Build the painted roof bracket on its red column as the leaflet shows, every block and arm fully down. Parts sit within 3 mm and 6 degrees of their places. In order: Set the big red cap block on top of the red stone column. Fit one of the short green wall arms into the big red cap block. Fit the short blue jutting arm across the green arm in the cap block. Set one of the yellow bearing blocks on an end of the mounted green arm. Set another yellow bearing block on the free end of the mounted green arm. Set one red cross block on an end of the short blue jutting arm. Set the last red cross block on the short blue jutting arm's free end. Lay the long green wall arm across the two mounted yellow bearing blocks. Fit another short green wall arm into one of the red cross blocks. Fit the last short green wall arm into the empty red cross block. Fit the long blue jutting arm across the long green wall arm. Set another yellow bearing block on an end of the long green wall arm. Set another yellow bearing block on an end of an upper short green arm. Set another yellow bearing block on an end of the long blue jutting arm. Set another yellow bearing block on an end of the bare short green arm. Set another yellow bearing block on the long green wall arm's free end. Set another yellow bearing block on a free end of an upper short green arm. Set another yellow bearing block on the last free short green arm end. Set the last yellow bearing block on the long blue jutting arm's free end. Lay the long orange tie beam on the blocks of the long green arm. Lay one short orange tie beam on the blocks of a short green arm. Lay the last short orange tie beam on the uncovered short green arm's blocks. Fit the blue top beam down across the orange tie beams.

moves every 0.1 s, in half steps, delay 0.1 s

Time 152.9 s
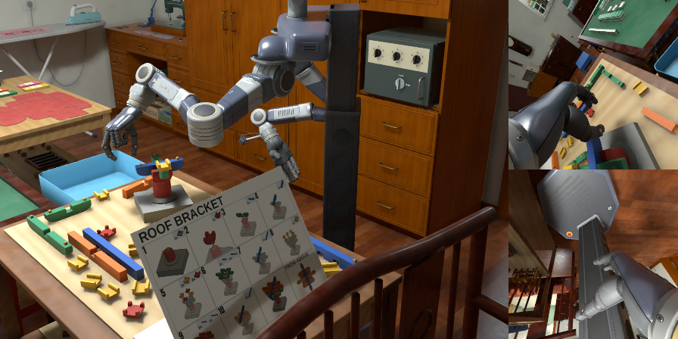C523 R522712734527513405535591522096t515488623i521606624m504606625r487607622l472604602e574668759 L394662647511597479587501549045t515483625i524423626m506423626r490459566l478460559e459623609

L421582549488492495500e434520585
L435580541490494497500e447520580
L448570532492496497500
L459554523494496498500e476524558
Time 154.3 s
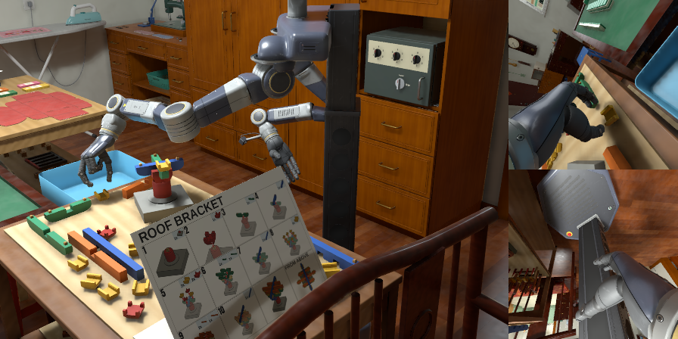C523 R522712734527513405535591522096t515488623i521606624m504606625r487607622l472604602e574667759 L374685658517594471584502554045t515483625i524423626m506423626r490459566l478460559e445630633

L502526502498498500500
L502532502
L502532500500500500500
L502526498
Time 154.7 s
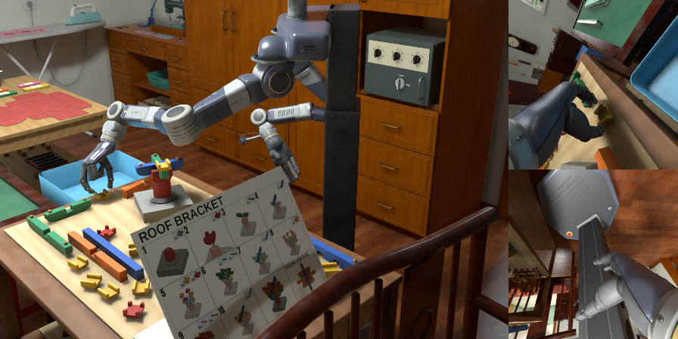C523 R522712734527513405535591522096t515488623i521606624m504606625r487607622l472604602e574667759 L374691658518594470583502555045t515483625i524423626m506423626r490459566l478460559e445633635

L504520500
L502516502
L500510500
hold
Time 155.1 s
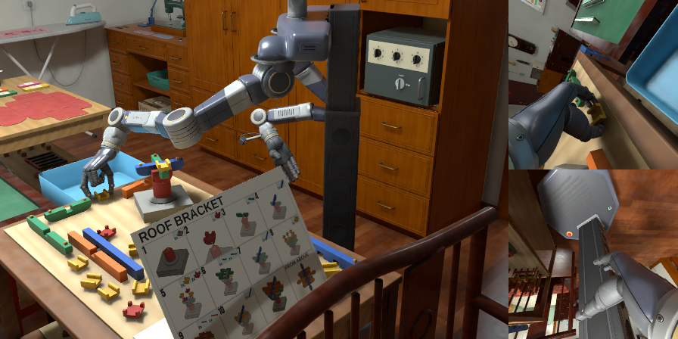C523 R522712734527513405535591522096t515488623i521606624m504606625r487607622l472604602e574667759 L374696658517594470584502555045t515483625i524423626m506423626r490459566l478460559e446636636

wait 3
Lt500495500i500506500m500505500
hold
Lt500495500i500507500m500505500
Lt500495500i500507500m500505500
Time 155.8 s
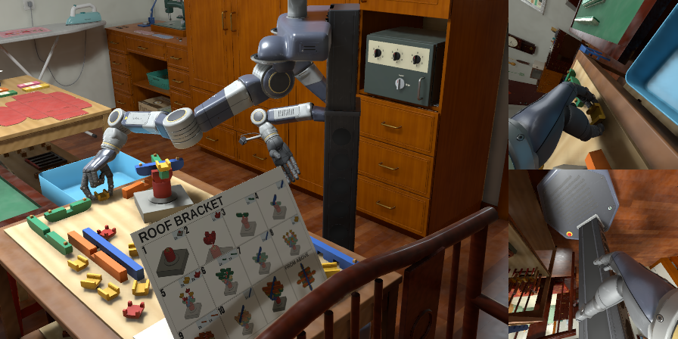C523 R522712734527513405535591522096t515488623i521606624m504606625r487607622l472604602e574667759 L374696658517594470584502555037t515479625i524428626m506427626r490459566l478460559e446636636

Lt500495500i500507500m500505500
Lt501500500i500501500m500506500
Lt501495499i500504499m500502499
Lt501489497i499506498m500503498r500500498l501500499
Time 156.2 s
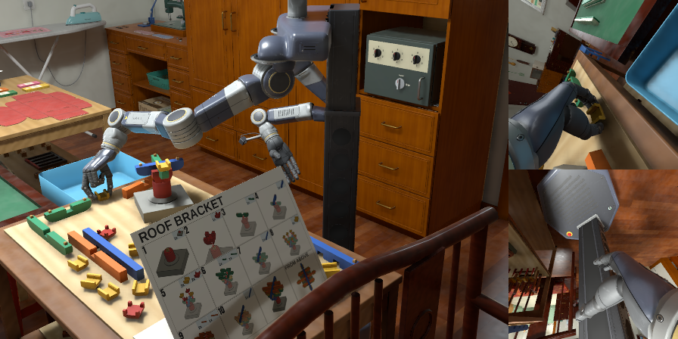C523 R522712734527513405535591522096t515488623i521606624m504606625r487607622l472604602e574667759 L374696658517594470584502555034t515480625i524431626m506431626r490459566l478460559e446636636

Lt501482496i499509498m500504498r500500497l501500497
Lm500506498
Li499509498r499500497
L502490502r499500497l501500498
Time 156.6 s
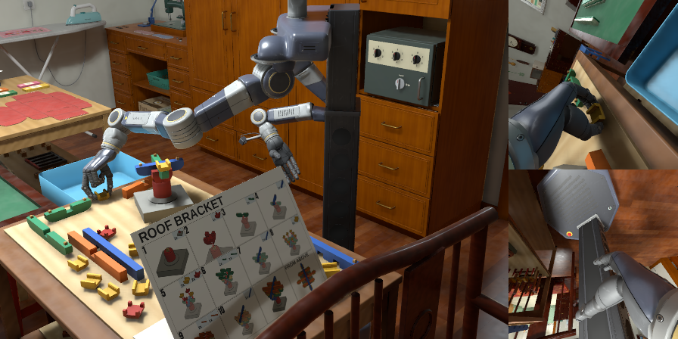C523 R522712734527513405535591522096t515488623i521606624m504606625r487607622l472604602e574667759 L374696658517594470584502555031t514477624i524432626m506431625r491459563l479460557e446636636

L504480502l501499498
L510462499r500500497l500499498e499480486
L518444497500502500500e500474476
L532426496500504500500t502484497r500499497l500500498e508474463
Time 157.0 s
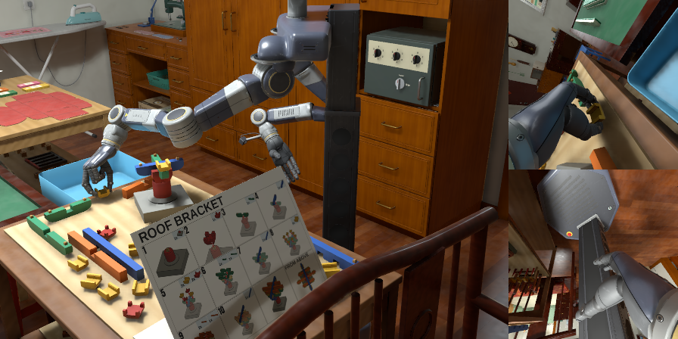C523 R522712734527513405535591522096t515488623i521606624m504606625r487607622l472604602e574667759 L375690658517594470584502555031t514477624i524432626m506431625r490459560l479460554e446632632

L546416495500506500500e513472455
L564412494500508500500r500499498l500499498e519470449
L580410493500510500500e524472446
L594410490500512498500e528470446
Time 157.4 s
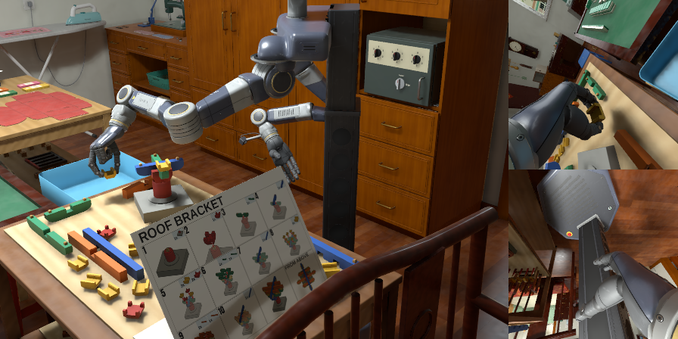C523 R522712734527513405535591522096t515488623i521606624m504606625r487607622l472604602e574667759 L387672657514594469587503550031t514477625i524432626m506431625r490458557l478459552e450626621

L601416489500514498500r500499499l500499499e532444440
L599430489500512498500e532418442
L594446490500510498500e533410452
L580466493500510498500e534418464
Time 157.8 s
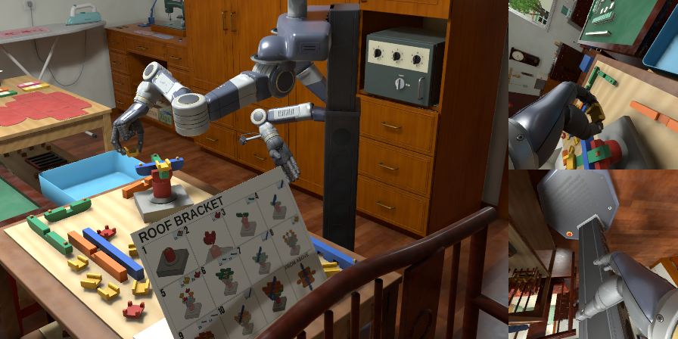C523 R522712734527513405535591522096t515488623i521606624m504606625r487607622l472604602e574668759 L407655655511594468591503541031t514477625i524432626m506431625r490458556l478458551e458611609

L564482494500508498500e530432474
L546492497500504498500e521452485
L530496498500502498500e513470491
L516502499500502498500e508478497
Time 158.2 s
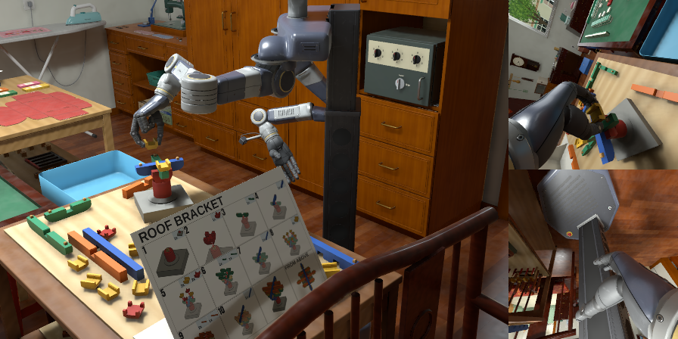C523 R522712734527513405535591522096t515488623i521606624m504606625r487607622l472604602e574668759 L419652653510594467593503536031t514477625i524432626m506431625r490458556l478458551e463600605

L506504500e504482500
L502508502e500486502
L502510502e500486502
L502508502e500484502
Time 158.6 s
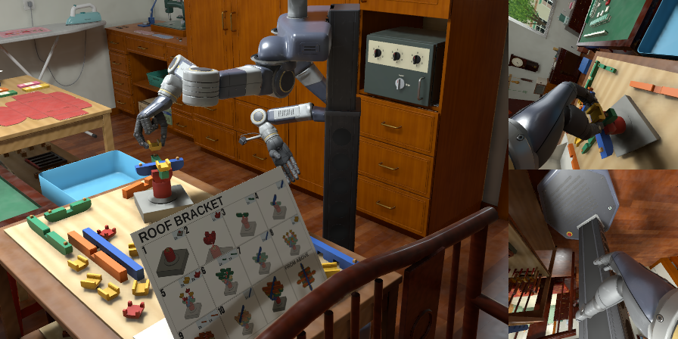C523 R522712734527513405535591522096t515488623i521606624m504606625r487607622l472604602e574668759 L420653653510594467593502536031t514477625i524432626m506431625r490458556l478458551e463597605

L502506502e500486502
Le500490502
L502500500
hold
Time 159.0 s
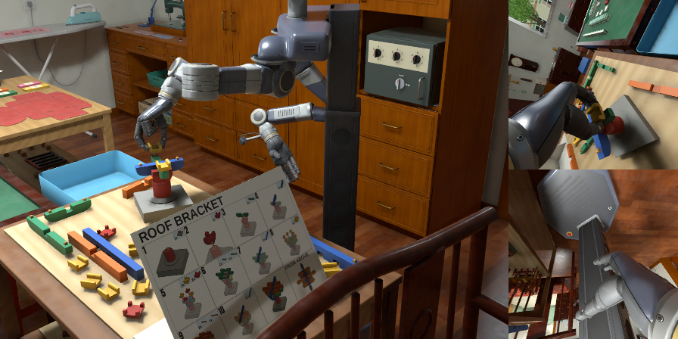C523 R522712734527513405535591522096t515488623i521606624m504606625r487607622l472604602e574668759 L420655653510594467593502536031t514477625i524432626m506431625r490458556l478458551e463594605

hold
L502500500502496502500
L500504500502494502500
L500508500t503485496i499510497
